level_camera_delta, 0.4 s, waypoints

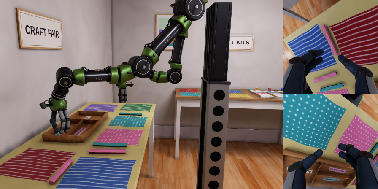R -141 348 1635, 0 98 -18, 40 -16 -90, 39, tips 0 -29 145, 12 28 146, -12 28 146. L -363 346 993, 10 97 -21, -78 21 59, 37, tips 0 28 146, 12 -27 146, -12 -27 146. Base. Camera 1326, 0 18 98, 100 -1 0

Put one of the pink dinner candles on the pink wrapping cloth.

R541461505518460503501t500499500i500501501m500501501 L514492455517448514501t500500500i500500500m500500500
